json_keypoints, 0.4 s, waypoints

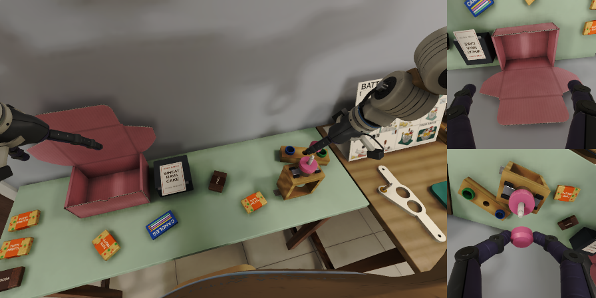R 360 -355 247, 33 11 -94, -33 94 0, 25, tips 0 -21 145, 0 21 146. L 436 249 333, 34 -3 -94, 7 100 0, 126, tips 0 75 146, 0 -74 147. Base. Camera 87 -20 692, 59 -16 -79, -26 -97 0
{"right": {"points": [319.9, -368.8, 359.3, 367.0, -376.4, 246.9, 352.2, -334.1, 246.9], "thumb": [0.0, -20.6, 145.5], "index": [0.0, 20.7, 146.0]}, "left": {"points": [395.8, 252.1, 445.7, 441.7, 322.0, 332.8, 431.2, 176.2, 332.9], "thumb": [0.0, 74.6, 146.0], "index": [0.0, -74.1, 146.5]}, "base": [0.0, 0.0, 0.000]}

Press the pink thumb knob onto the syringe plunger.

{"right": {"points": [315.3, -372.6, 355.1, 359.5, -371.8, 242.5, 348.5, -343.5, 242.5], "thumb": [0.0, -6.7, 140.2], "index": [0.0, -1.1, 137.1]}, "left": {"points": [396.9, 252.1, 445.2, 442.8, 322.1, 332.4, 432.3, 176.4, 332.3]}}
